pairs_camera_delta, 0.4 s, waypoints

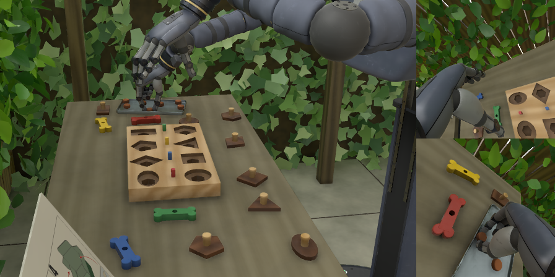R -181 -97 1643, -1 92 40, -100 2 -6, 7, tips 15 31 125, 15 62 126, 7 43 74, -10 40 66, -22 39 59. L -89 -131 1097, -1 92 40, 92 -15 37, 96, tips 15 12 123, 21 -106 124, 4 -106 125, -13 -107 122, -28 -104 102. Base. Camera 594, 1 -92 -40

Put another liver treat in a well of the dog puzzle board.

R: position x=+5 y=-14 z=-14 rotation rx=+0.0 ry=-0.8 rz=-0.5 grip=-7 thumb thumb_x=+1 thumb_y=+13 thumb_z=-5 index index_x=+2 index_y=-13 index_z=-5 middle middle_x=+0 middle_y=+0 middle_z=-5 ring ring_x=+0 ring_y=+0 ring_z=-5 little little_x=+1 little_y=+0 little_z=-3 | L: position x=+0 y=+0 z=+0 rotation rx=+0.0 ry=+0.0 rz=+0.0 | base forward=+0 left=+0 turn_left=+0.0
